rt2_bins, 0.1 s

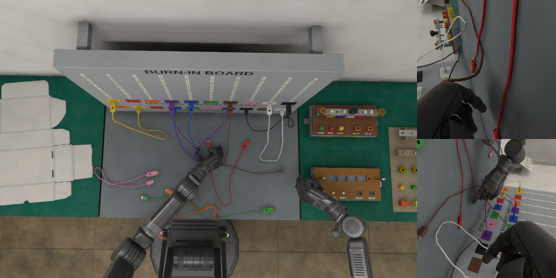R 408 -424 163, 81 0 -59, 0 100 0, 16, tips 15 25 124, 15 69 125, 6 43 74, -10 40 66, -21 39 59. L 523 -74 18, 80 11 -59, -14 99 0, 52, tips 15 0 124, 15 -90 125, 6 -43 75, -10 -40 66, -21 -39 59. Base. Camera 402 -62 1275, 13 -1 -99, 1 -100 1

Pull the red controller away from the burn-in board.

0 128 128 128 128 128 128 212 128 128 128 128 128 128 128 128 128 128 128 128 128 128 128 127 128 129 127 129 128 120 129 126 128 128 128 128 128 128 128 128 128 128 128 128 128 128 128 128
